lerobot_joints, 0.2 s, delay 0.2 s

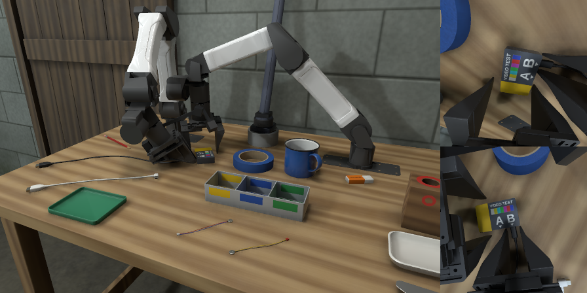R joints 16 10 130 51 63 68, 236 -130 17, -28 39 -88, 82 58 0, 24. L joints 79 45 66 69 85 -68, 173 -127 13, -8 -2 -100, 55 -83 -3, 75. Camera 951 298 384, -84 -40 -37, -43 90 -1
{"right_j1.pos": 16.2, "right_j2.pos": 9.7, "right_j3.pos": 129.7, "right_j4.pos": 50.8, "right_j5.pos": 63.1, "right_j6.pos": 68.4, "right_grip.pos": 32, "left_j1.pos": 78.7, "left_j2.pos": 44.9, "left_j3.pos": 66.0, "left_j4.pos": 68.8, "left_j5.pos": 85.2, "left_j6.pos": -67.9, "left_grip.pos": 99}

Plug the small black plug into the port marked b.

{"right_j1.pos": 13.5, "right_j2.pos": 7.3, "right_j3.pos": 123.6, "right_j4.pos": 58.7, "right_j5.pos": 63.6, "right_j6.pos": 66.0, "right_grip.pos": 50, "left_j1.pos": 78.7, "left_j2.pos": 41.4, "left_j3.pos": 66.1, "left_j4.pos": 72.3, "left_j5.pos": 85.2, "left_j6.pos": -67.9, "left_grip.pos": 99}
